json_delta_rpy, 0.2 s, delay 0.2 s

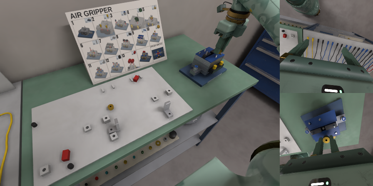R 456 -587 999, 2 1 -100, 1 -100 -1, 22. L 268 411 1123, 0 0 -100, 0 100 0, 110. Base. Head -29 49. Camera 156 -37 1318, 58 -32 -75, -48 -88 0

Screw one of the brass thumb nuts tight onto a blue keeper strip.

{"right": {"position": {"x": 0.0, "y": 0.5, "z": -4.6}, "grip": 0.00}}
